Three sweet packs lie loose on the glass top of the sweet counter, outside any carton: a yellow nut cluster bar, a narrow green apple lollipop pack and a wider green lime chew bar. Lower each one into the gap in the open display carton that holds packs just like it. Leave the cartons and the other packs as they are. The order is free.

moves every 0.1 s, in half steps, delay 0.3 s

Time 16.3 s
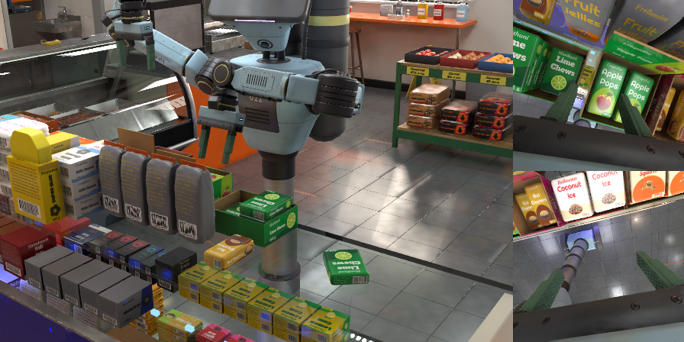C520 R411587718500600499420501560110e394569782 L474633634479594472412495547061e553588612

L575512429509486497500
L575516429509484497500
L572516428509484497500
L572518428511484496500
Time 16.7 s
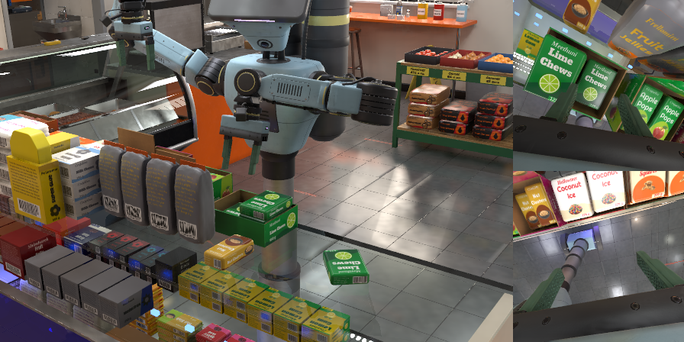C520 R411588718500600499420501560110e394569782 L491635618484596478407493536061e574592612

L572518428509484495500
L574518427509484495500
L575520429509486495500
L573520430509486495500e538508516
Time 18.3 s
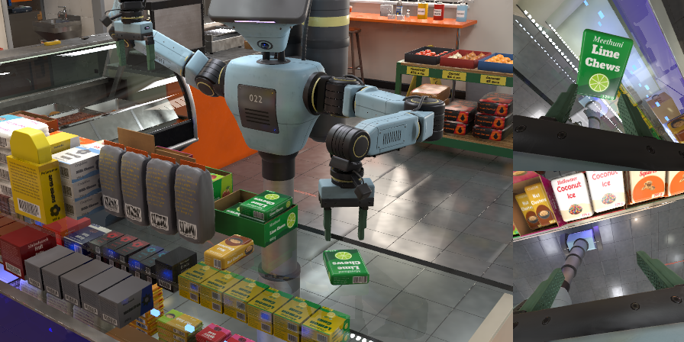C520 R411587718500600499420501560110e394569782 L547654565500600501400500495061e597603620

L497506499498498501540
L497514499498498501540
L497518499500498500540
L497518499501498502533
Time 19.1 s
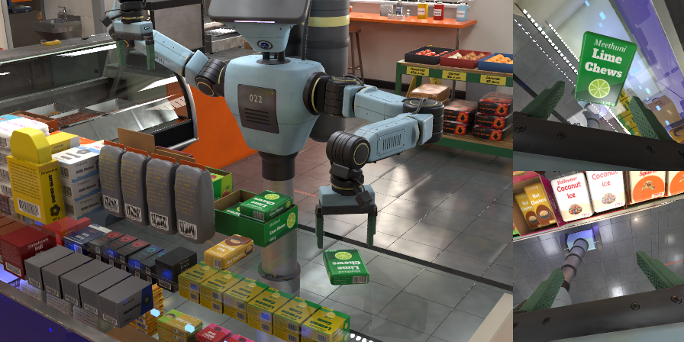C520 R411588718500600499420501560110e394569782 L546658565500600500400500493110e597604620

L500524500
L500524500
L500514500
hold
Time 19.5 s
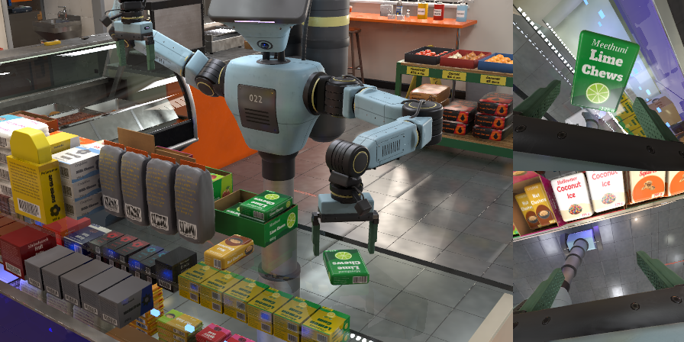C520 R411588718500600499420501560110e394569782 L546664564500600500400500493110e596605619

L500500500
hold
L500500500500498500460
L500500500500498500460
L500500500500500500460
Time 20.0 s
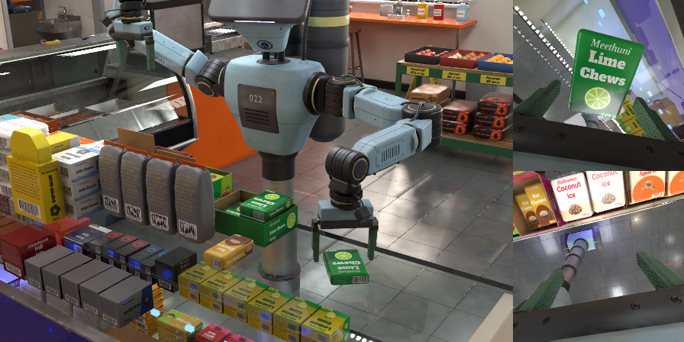C520 R411588718500600499420501560110e394569782 L546665564499600500400499493110e596606619

L500500500500500500460
L500500500500500500460
L500500500500500500490
L500498500500500500490
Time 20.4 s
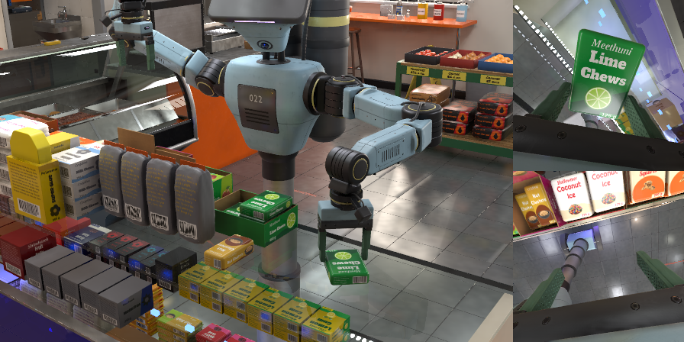C520 R411588718500600499420501560110e394569782 L546665564500600500400500493081e596606619

L500486500500502500490
L497472503
L486458515500506500500
L474448528500512500500
L462442543501516502500
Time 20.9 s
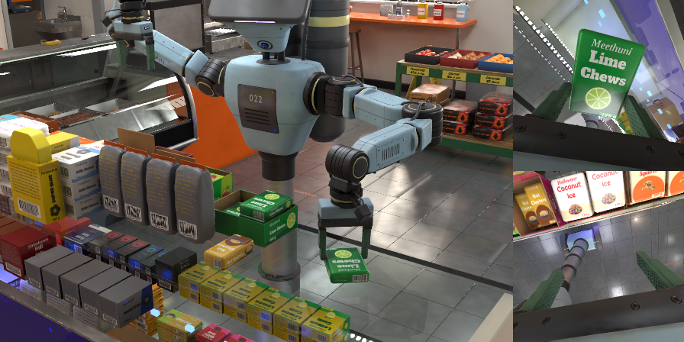C520 R411587718500600499420501560110e394569782 L545662565500600500400500494081e597605619

L454440555503520501500
L447444561503522501500e490480495
L442450565503522501500e488476496
L439456568501520504500e483480493
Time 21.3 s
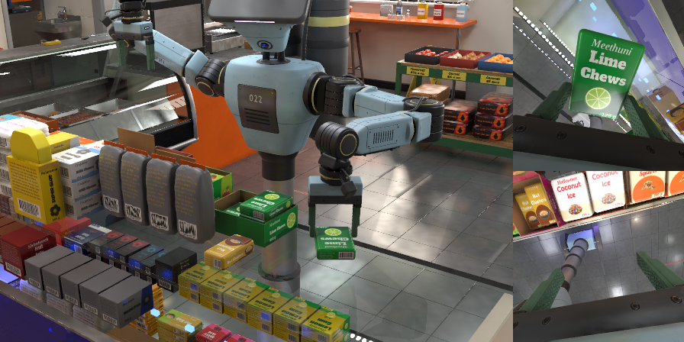C520 R411587718500600499420501560110e394569782 L536649575499600500400499507081e597602620

L437462569501520504500
L437466569503522503500
L438472571503522501500
L435476574501520502500
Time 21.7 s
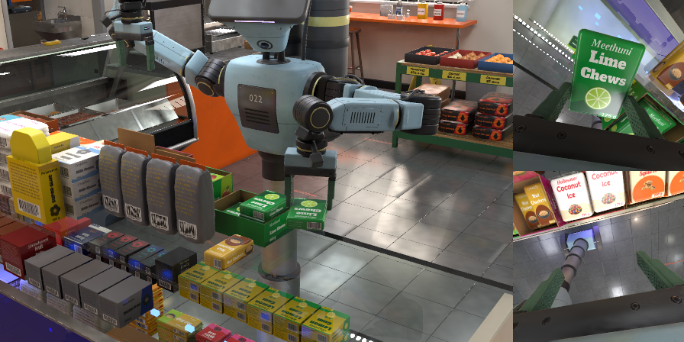C520 R411587718500600499420501560110e394569782 L523640590497600502403497523081e593598618

L435480574501520504500
L435484574501522504500
L435490574501522504500
L434494572501520504500e443482488
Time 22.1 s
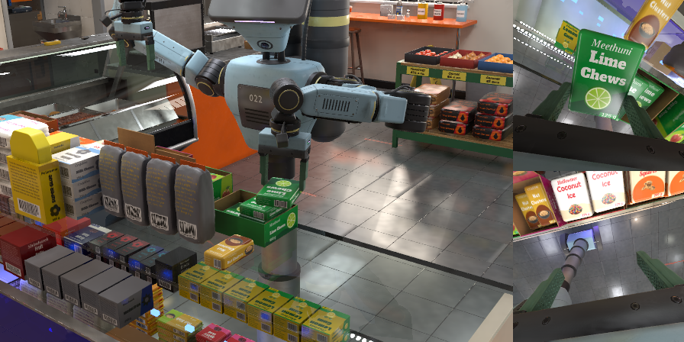C520 R411587718500600499420501560110e394569782 L508635606496600503408495539081e584595615

L437500569501520502500
L445506562501518502500
L457512551501514504500
L468514537501510504500
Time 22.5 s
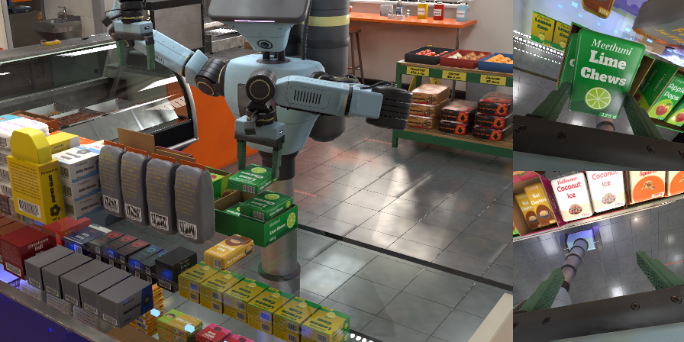C520 R411588718500600499420501560110e394569782 L494634622495600504415493553081e572592612

L482514521501508502500
L493508509
hold
L500500500
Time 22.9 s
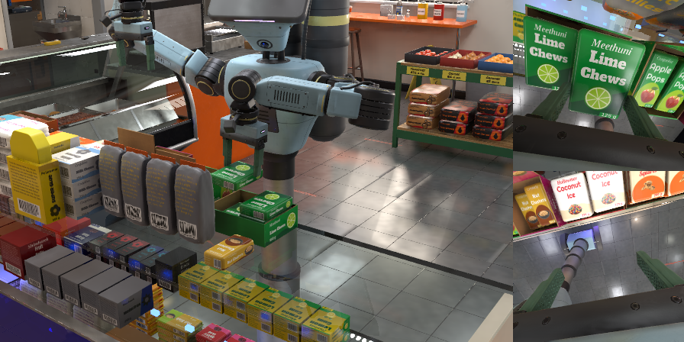C520 R411588718500600499420501560110e394569782 L488637629493600505419492559081e564593611

hold
L500502500
L497514499498500501500
L495526498499500503500
L496536499499500503500
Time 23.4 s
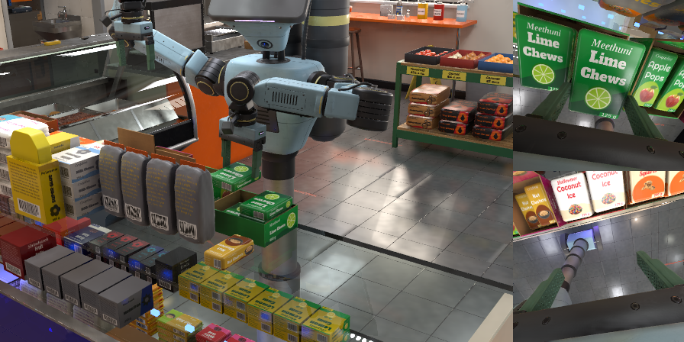C520 R411587718500600499420501560110e394569782 L488638629493600505420492559081e564593611

L497540499
L500536500
L502530499
L507518495497500499500
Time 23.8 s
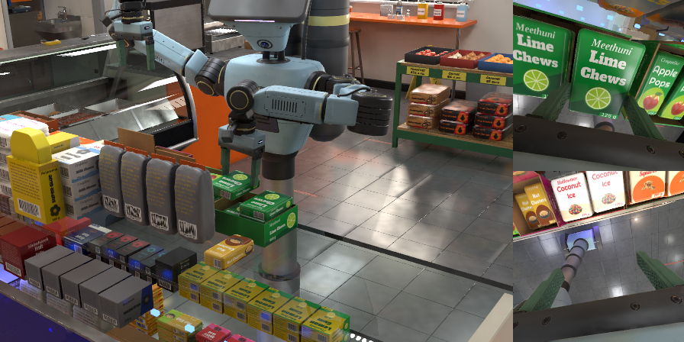C520 R411588718500600499420501560110e394569782 L487646629492600504420491559081e564597611

L510508492497500497500
L507504495495500493500e492490501
L501506497494500489500
L497512499498500488500
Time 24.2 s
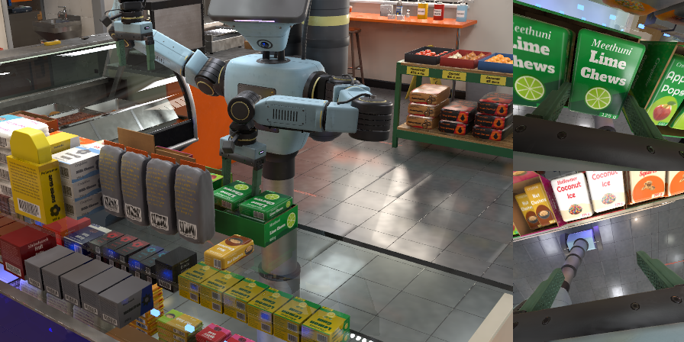C520 R411587718500600499420501560110e394569782 L488650628493600503420493559081e565599610

L498516501507502489500
L496518501514502486500
L494516502517500488500
L496508501510500492500
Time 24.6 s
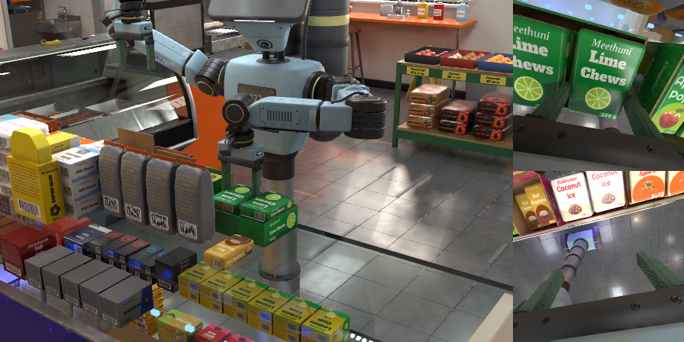C520 R411588718500600499420501560110e394569782 L488652627502600503420500560081e560599610

L498502501503500497500
hold
hold
L500500500500500500510
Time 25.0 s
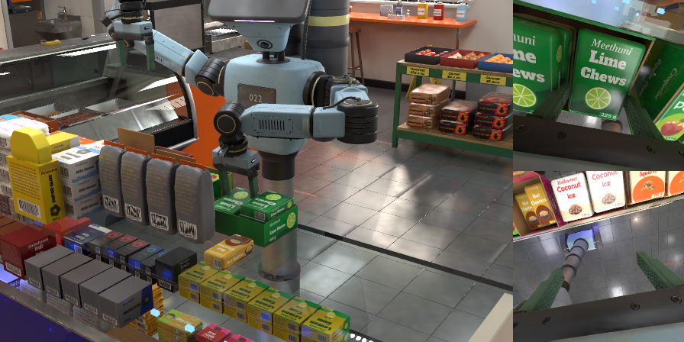C520 R411588718500600499420501560110e394569782 L487655628509599511420500560081e556600610

L500500500500500500505
hold
hold
L500498500
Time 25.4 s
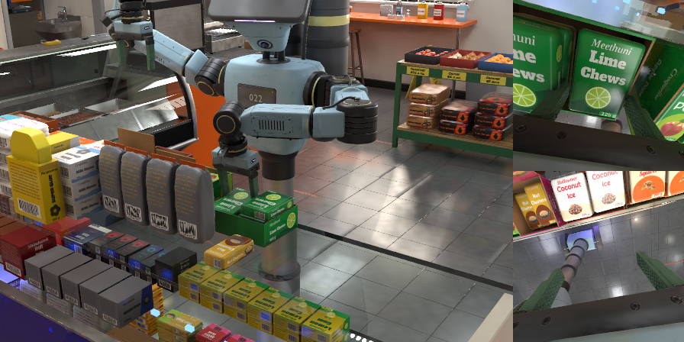C520 R411588718500600499420501560110e394569782 L487655628509599511420500560086e556600610

L500486500
L498472501
L496458501
L502452499
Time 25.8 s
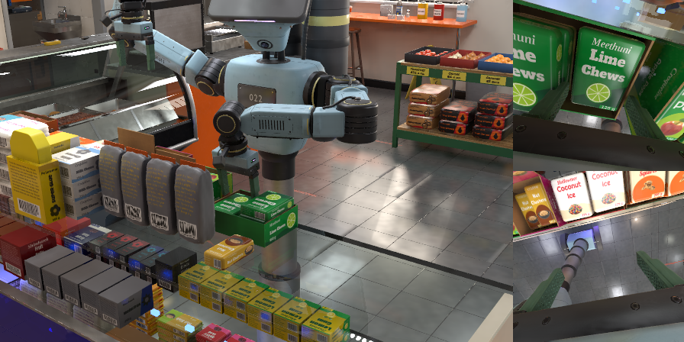C520 R411588718500600499420501560110e394569782 L487653628508599511420500560086e556600610

L517460483497500503500
L538476463493500505500
L552486443492500507500e567492504
L555490428492500507500
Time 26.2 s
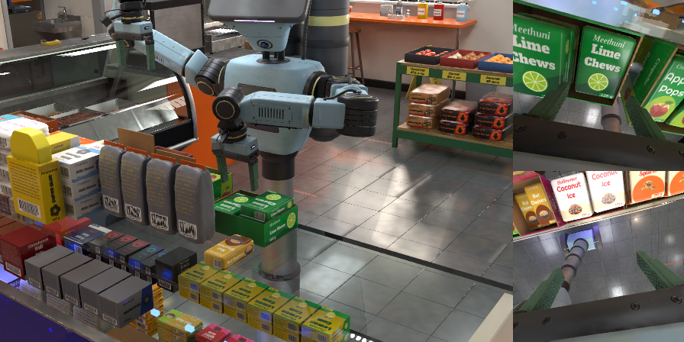C520 R411588719501600499420501560110e394569782 L489644625507599509420500560086e558596611

L544492414490500508500
L527494408490500508500
L507500404488500508500
L486508405487500507500
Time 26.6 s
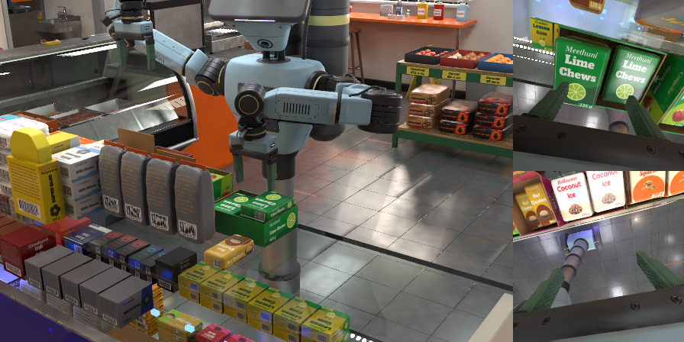C520 R412587718500600499420501560110e394569782 L499642611502600504420499560086e572596612

L463520413489500506500
L451532426490500508500
L448536444490500508500
L452536460489500506500e463508496
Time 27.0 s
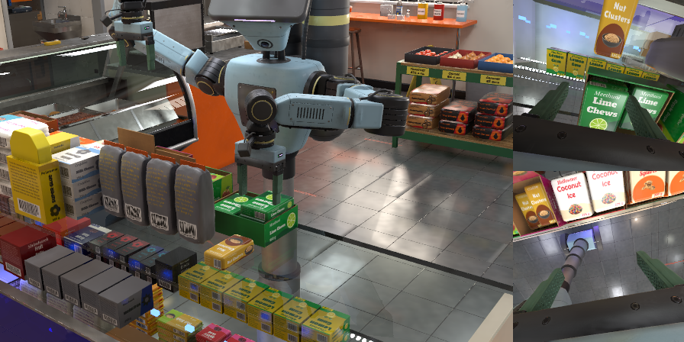C520 R412587718500600499420501560110e394569782 L497643591496600496420499560086e571597611

L463528475493500505500
L474518486495500504500
L487510494
L496504499
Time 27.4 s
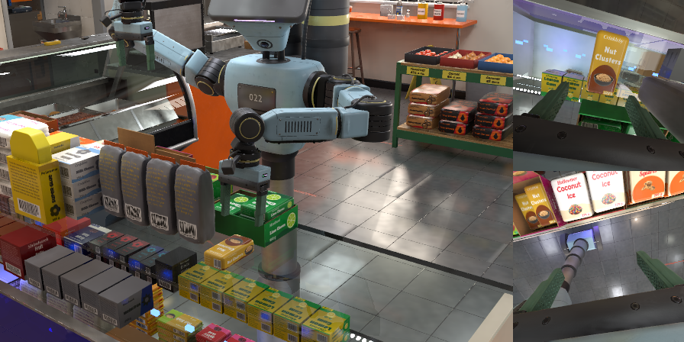C520 R411588718500600499420501560110e394569782 L487651581492599490420500560086e563600610

hold
hold
L498514501
L496528499
L497538499
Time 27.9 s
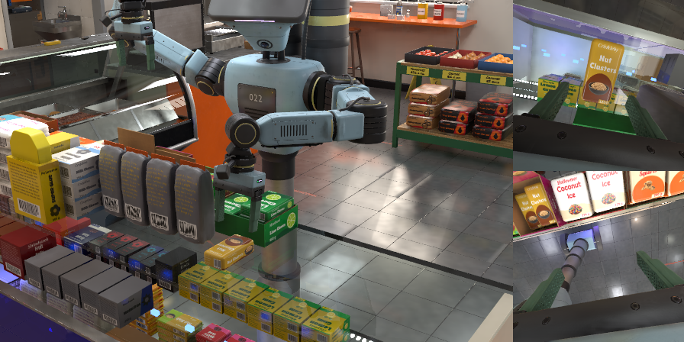C520 R411587718500600499420501560110e394569782 L486652580491599489420500560086e562600610

L497540499
L497536499
L500528500
L500514500500502500500
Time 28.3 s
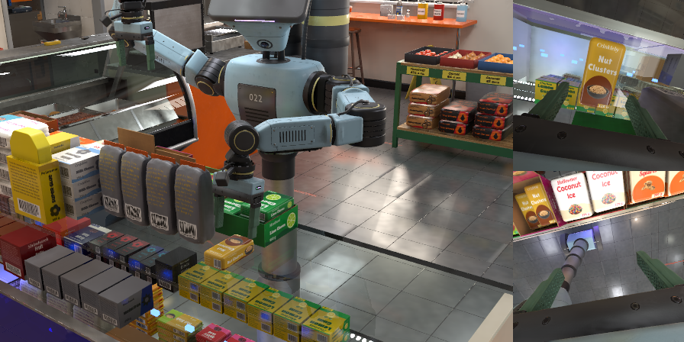C520 R411588718500600499420501560110e394569782 L486658580491599489420500560086e561604610

hold
L500500500
hold
L500500500500500500460
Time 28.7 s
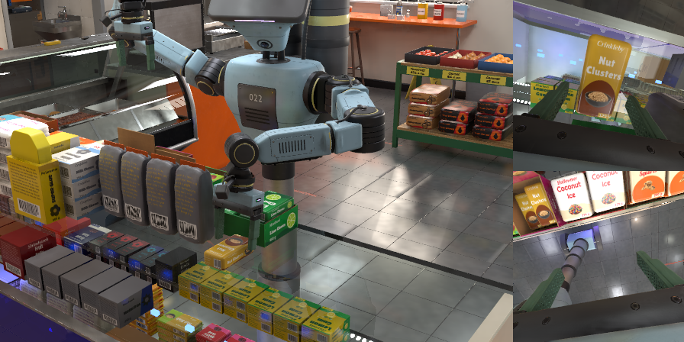C520 R411587718500600499420501560110e394569782 L485663580491599489420500561086e561605610

L500500500500500500460
L500500500500500500460
L500500500500500500460
L500500500500500500490
L500500500500500500490
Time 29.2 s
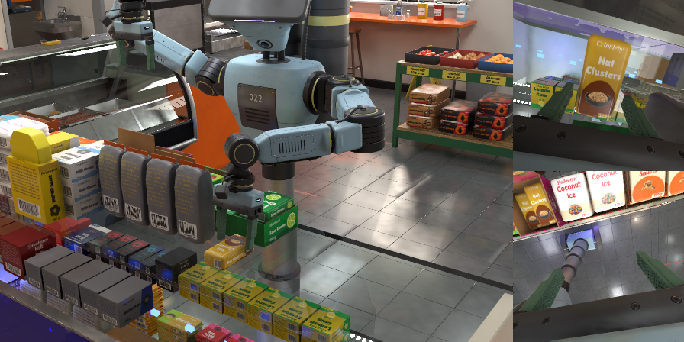C520 R411588718500600499420501560110e394569782 L485663580491599489420500561060e561605610

L500498500500500500490
L502486499
L504470499
L510450492
L519432487
